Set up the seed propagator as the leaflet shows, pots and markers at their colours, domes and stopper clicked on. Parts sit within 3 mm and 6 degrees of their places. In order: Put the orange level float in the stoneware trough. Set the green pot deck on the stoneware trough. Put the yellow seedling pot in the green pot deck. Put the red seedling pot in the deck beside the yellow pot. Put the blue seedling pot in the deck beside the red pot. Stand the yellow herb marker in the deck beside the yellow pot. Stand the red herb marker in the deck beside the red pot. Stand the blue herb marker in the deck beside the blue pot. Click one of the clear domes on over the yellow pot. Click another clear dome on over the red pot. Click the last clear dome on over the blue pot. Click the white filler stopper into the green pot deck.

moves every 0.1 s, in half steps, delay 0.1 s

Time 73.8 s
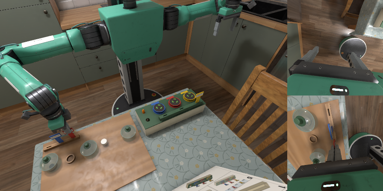C545 R409639338500600500460500591002e337579398 L608590459501600500409500459110e629577541

R525444506
R551436511
R578448516e534468451
R597466521e547460436
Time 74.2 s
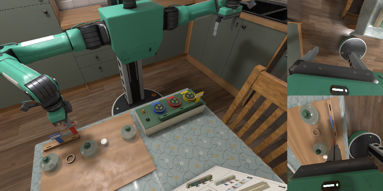C545 R419627340500600500460500591002e341575392 L608590459501600500409500459110e629577541

R606476521e553460433
R606482521e563460432
R606482523e569462433
R606480523e574460436
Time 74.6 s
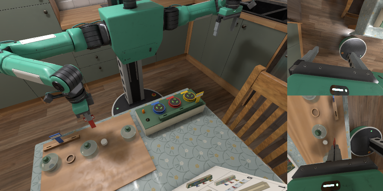C545 R439624344499600500460499591002e350568381 L608590459501600500409500459110e629577540

R606482521
R606482521
R606482521
R606482523e597468450
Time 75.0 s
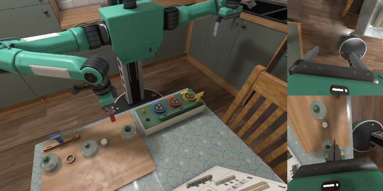C545 R462620348500600501460499591002e367560367 L608591459501600500409500459110e629577540

R606482521e600464457
R606482521
R606482521
R604482522500498500500
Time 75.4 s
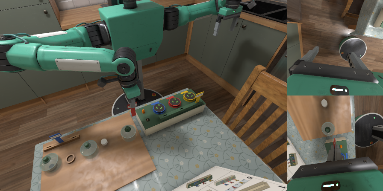C545 R485617353500600501460499591002e389553358 L609591459501600500409500459110e629577541

R604482522e606478481
R604482522e610478488
R604482522
R604482522
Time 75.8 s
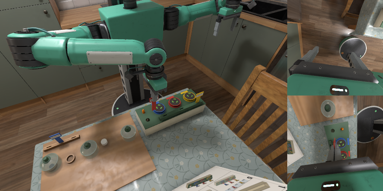C545 R508613358499600501459499591002e413548353 L609591459501600500409500459110e629577541

R604484522
R601490520
R589504518
R570520514e573510509
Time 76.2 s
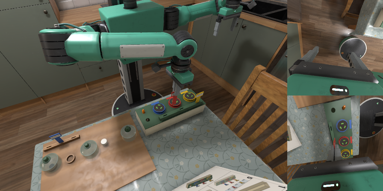C545 R531611363499600501459499591002e436547354 L609591459501600500409500459110e629577541

R538528507e542510505
R511524502
R498514500
hold
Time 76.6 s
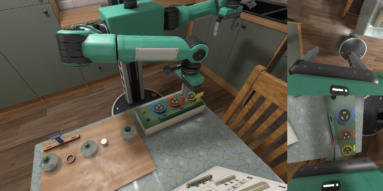C545 R539616364499600501459499591002e446549355 L609591459501600500409500459110e629577541

hold
hold
hold
R496498501
R494498501
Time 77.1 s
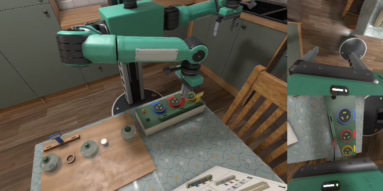C545 R539617364500600501459499591002e446549355 L609591459501600499409500459110e629577541

R494498501
hold
hold
R498502500
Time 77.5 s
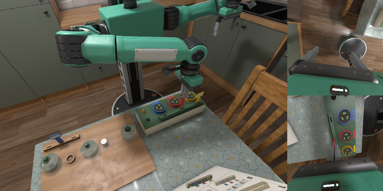C545 R538617364500600501459499591002e445549355 L609591459501600499409500459110e629577541

R498506500
R498506500
R496506503
hold
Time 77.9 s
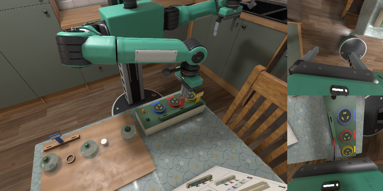C545 R538618364500600501459499591002e446550355 L609591459501600500409500459110e629577541

R498500500
hold
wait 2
R498500502
R500502502
